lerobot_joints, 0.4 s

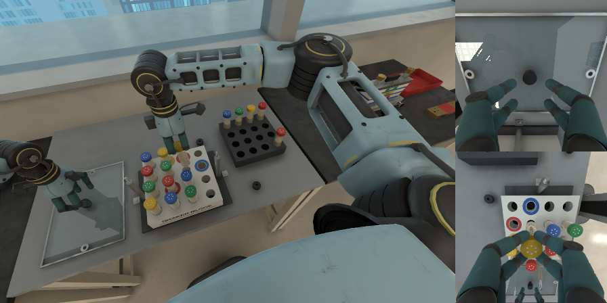R joints 96 25 -95 93 -85 88 75, 473 -54 196, -1 -1 -100, -99 13 0, 5, tips 19 -9 129, 19 12 130, -19 13 130, -19 -12 130. L joints 95 46 -118 85 -84 66 28, 524 271 68, 0 0 -100, 99 -15 0, 43, tips 19 29 131, 19 -30 131, -19 -30 131, -19 30 131. Torso joints 738. Base. Camera 121 -32 609, 53 -27 -81, -45 -89 0
{"right_j1.pos": 95.8, "right_j2.pos": 24.5, "right_j3.pos": -95.0, "right_j4.pos": 92.9, "right_j5.pos": -85.0, "right_j6.pos": 87.7, "right_j7.pos": 75.3, "right_grip.pos": 4, "right_thumb_x.pos": 19.1, "right_thumb_y.pos": -9.2, "right_thumb_z.pos": 129.2, "right_index_x.pos": 18.6, "right_index_y.pos": 11.6, "right_index_z.pos": 129.7, "right_middle_x.pos": -18.6, "right_middle_y.pos": 13.5, "right_middle_z.pos": 130.0, "right_ring_x.pos": -18.6, "right_ring_y.pos": -11.8, "right_ring_z.pos": 130.3, "left_j1.pos": 95.2, "left_j2.pos": 45.6, "left_j3.pos": -118.3, "left_j4.pos": 84.6, "left_j5.pos": -83.7, "left_j6.pos": 65.6, "left_j7.pos": 28.4, "left_grip.pos": 38, "left_thumb_x.pos": 18.6, "left_thumb_y.pos": 29.4, "left_thumb_z.pos": 131.3, "left_index_x.pos": 18.6, "left_index_y.pos": -29.7, "left_index_z.pos": 130.8, "left_middle_x.pos": -18.6, "left_middle_y.pos": -29.7, "left_middle_z.pos": 130.8, "left_ring_x.pos": -18.6, "left_ring_y.pos": 29.6, "left_ring_z.pos": 131.3, "t1.pos": 737.8, "forward.pos": 0.0, "left.pos": 0.0, "turn_left.pos": 0.0}

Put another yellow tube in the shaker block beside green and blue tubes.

{"right_j1.pos": 94.7, "right_j2.pos": 23.3, "right_j3.pos": -95.5, "right_j4.pos": 92.2, "right_j5.pos": -86.1, "right_j6.pos": 86.3, "right_j7.pos": 75.9, "right_grip.pos": 0, "right_thumb_x.pos": 18.1, "right_thumb_y.pos": -4.2, "right_thumb_z.pos": 127.2, "right_index_x.pos": 18.6, "right_index_y.pos": 1.6, "right_index_z.pos": 125.7, "right_middle_x.pos": -18.6, "right_middle_y.pos": 3.5, "right_middle_z.pos": 126.0, "right_ring_x.pos": -18.6, "right_ring_y.pos": 0.2, "right_ring_z.pos": 125.3, "left_j1.pos": 95.1, "left_j2.pos": 45.6, "left_j3.pos": -118.3, "left_j4.pos": 84.6, "left_j5.pos": -83.6, "left_j6.pos": 65.6, "left_j7.pos": 28.4, "left_grip.pos": 39, "left_thumb_x.pos": 18.6, "left_thumb_y.pos": 29.7, "left_thumb_z.pos": 131.3, "left_index_x.pos": 18.6, "left_index_y.pos": -30.1, "left_index_z.pos": 130.7, "left_middle_x.pos": -18.6, "left_middle_y.pos": -30.1, "left_middle_z.pos": 130.7, "left_ring_x.pos": -18.6, "left_ring_y.pos": 29.3, "left_ring_z.pos": 131.6, "t1.pos": 737.8, "forward.pos": 0.0, "left.pos": -0.1, "turn_left.pos": 0.0}
